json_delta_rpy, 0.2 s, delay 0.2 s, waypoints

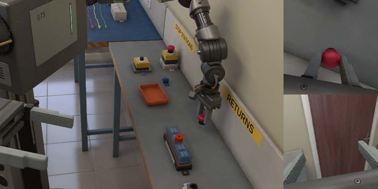R 461 -459 1358, 96 26 -7, 27 -95 17, 110. L 569 285 930, 1 0 -100, -76 65 -1, 35. Camera 729 -783 1724, -30 77 -56, 91 40 6

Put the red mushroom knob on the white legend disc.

{"right": {"position": {"x": -0.6, "y": 1.2, "z": 0.7}, "rotation": {"roll": 0.0, "pitch": 0.0, "yaw": -0.7}}, "left": {"position": {"x": -64.7, "y": 47.6, "z": 50.0}, "rotation": {"roll": 0.0, "pitch": 0.3, "yaw": 30.9}, "grip": 0.23}}
